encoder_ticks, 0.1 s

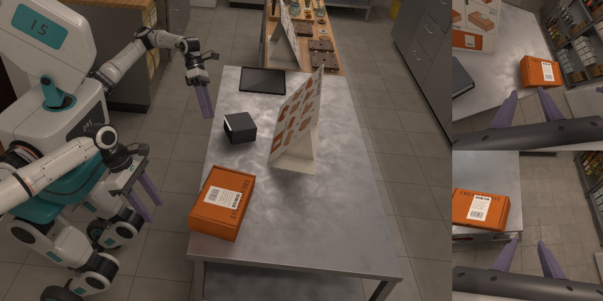R joints 137 50 -108 119 -80 83 68, 458 -205 208, 45 -2 -89, -3 -100 0, 50. L joints 142 76 -120 112 -61 63 41, 476 253 218, 45 -51 -74, -2 -83 56, 51. Torso joints 215. Base. Camera 785 -789 1023, -16 73 -67, 96 26 5
3602,2612,822,3396,1137,2991,2820,50,3664,2908,681,3325,1350,2767,2518,51,215,0,0,2048

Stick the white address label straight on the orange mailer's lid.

done
